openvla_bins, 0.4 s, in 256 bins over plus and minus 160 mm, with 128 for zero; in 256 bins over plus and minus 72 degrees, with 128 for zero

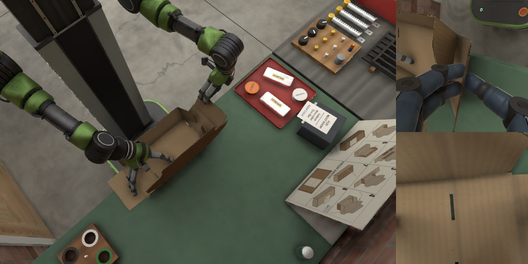R -158 153 1000, 33 68 66, -75 61 -26, 126, tips 0 -84 140, 12 84 141, -12 83 141. L 27 -117 1011, -43 63 65, 58 -35 73, 0, tips 0 9 144, 12 -4 145, -12 -6 145. Base. Camera 989, -4 -38 -92

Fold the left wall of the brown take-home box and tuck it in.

128 128 128 128 128 128 255 128 128 128 128 128 128 128 128 128 107 143 111 139 153 118 0 128 128 128 128 128 128 128 128 128 128 128 128
